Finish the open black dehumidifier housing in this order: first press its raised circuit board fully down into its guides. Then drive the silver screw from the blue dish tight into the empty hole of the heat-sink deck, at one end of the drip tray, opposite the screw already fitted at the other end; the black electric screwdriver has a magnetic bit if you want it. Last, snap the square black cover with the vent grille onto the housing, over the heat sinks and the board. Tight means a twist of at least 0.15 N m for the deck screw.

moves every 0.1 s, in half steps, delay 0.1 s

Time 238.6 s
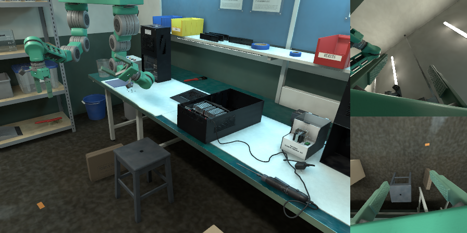C526 R331623566500600500419500559104e335587656 L421576563434446448573437473104e406608672

B476508574
B474510578
B474512580
B474514583
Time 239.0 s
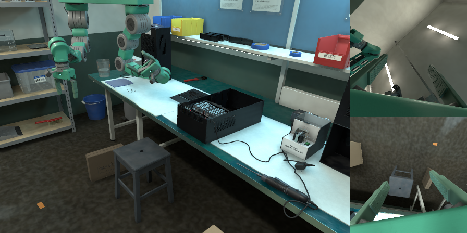C526 R364623564500600500408500540104e348587653 L453576581447446435577437489104e414608684

B474516584
B475517583
B476516580
B476516579
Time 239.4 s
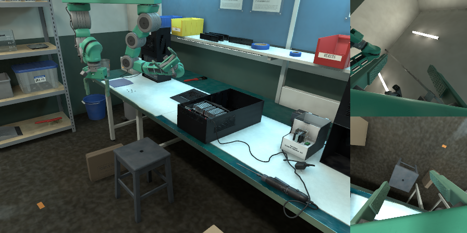C526 R403623568500600500401500516104e366587651 L485576606464447423577437508104e423608697

B477515575
B479514569
B481513564
B483512557
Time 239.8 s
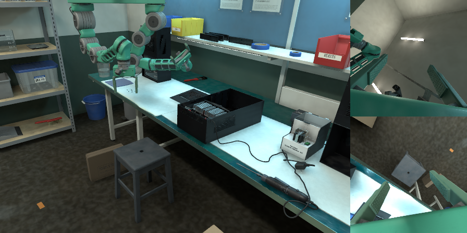C526 R438623580500600500400500494104e383587652 L509576636482447417573437525104e428608710

B485510550
B488509542
B490507534
B493505525
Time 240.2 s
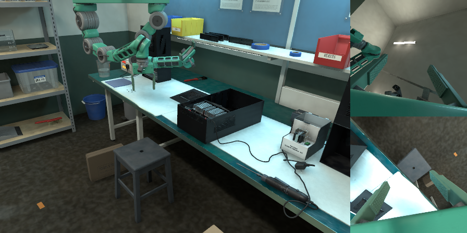C526 R459623593500600500402500479104e394587655 L521576659495447416569437536104e430608719

B496503516
hold
hold
hold
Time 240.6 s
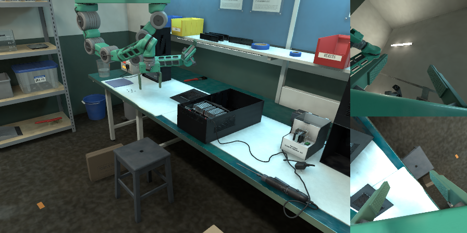C526 R466623598500600500404500473104e397588657 L524576667500446416567437540104e430608722

hold
hold
L511522498505496493500
L523546495510494488500
